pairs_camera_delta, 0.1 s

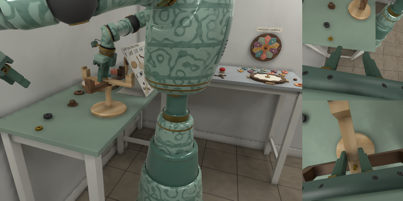R -225 -102 961, -26 84 47, 40 -35 85, 27. L -376 -54 588, 25 46 85, 91 18 -37, 50. Base. Camera 434, 2 -92 -38

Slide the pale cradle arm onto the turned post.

R: position x=+0 y=+5 z=+3 rotation rx=-0.2 ry=-0.2 rz=+0.4 grip=-27 | L: position x=+0 y=+0 z=+0 | base forward=+0 left=+0 turn_left=+0.0
